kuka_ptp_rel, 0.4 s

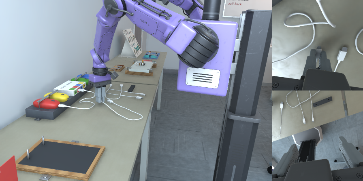R joints 152 61 65 120 -5 -129 103, 356 -232 350, 0 0 -100, 0 -100 0, 94. L joints 121 -2 34 89 -27 -52 38, 497 25 29, 0 -1 -100, -48 -88 0, 11. Torso joints 664. Base. Camera 22 977 413, 29 -91 -30, -95 -31 4

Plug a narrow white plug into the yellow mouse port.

R: PTP_REL {A1 -0.16, A2 -0.05, A3 0.00, A4 -0.05, A5 -0.16, A6 0.11, A7 -0.10}
L: PTP_REL {A1 4.40, A2 3.92, A3 -3.50, A4 -2.34, A5 7.16, A6 -4.87, A7 9.99}
L: GRIP(0.3)
